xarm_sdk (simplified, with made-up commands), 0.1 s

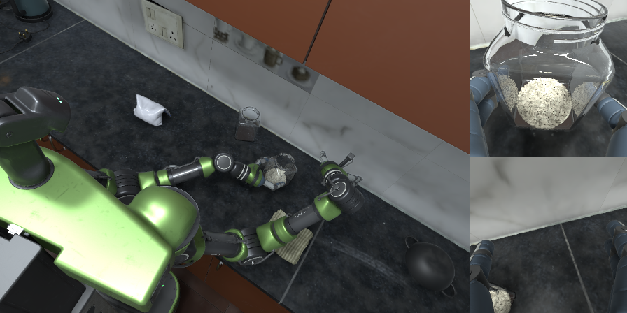R 597 -610 1083, 76 -31 -58, -38 -93 0, 126, tips 0 -75 146, 12 74 147, -12 74 147. L 582 -420 920, 67 -64 -38, -69 -72 0, 85, tips 0 49 145, 12 -53 147, -12 -53 147. Camera -123 -361 1942, 56 9 -82, 37 -92 15
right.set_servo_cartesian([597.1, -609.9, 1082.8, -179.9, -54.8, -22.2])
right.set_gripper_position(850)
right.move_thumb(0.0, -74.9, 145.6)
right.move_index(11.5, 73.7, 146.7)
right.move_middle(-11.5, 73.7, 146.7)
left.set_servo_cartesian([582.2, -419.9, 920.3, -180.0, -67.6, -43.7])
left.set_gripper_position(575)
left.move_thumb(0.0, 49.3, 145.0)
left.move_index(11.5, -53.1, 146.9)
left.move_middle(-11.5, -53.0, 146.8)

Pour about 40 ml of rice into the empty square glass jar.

right.set_servo_cartesian([596.7, -609.7, 1083.3, -179.9, -54.8, -22.2])
right.move_thumb(0.0, -74.8, 145.6)
right.move_index(11.5, 73.6, 146.8)
right.move_middle(-11.5, 73.6, 146.8)
left.set_servo_cartesian([581.8, -419.6, 949.0, -179.7, -67.8, -43.8])
left.set_gripper_position(475)
left.move_thumb(0.0, 14.2, 139.0)
left.move_index(11.5, -22.4, 143.9)
left.move_middle(-11.5, -22.3, 144.0)
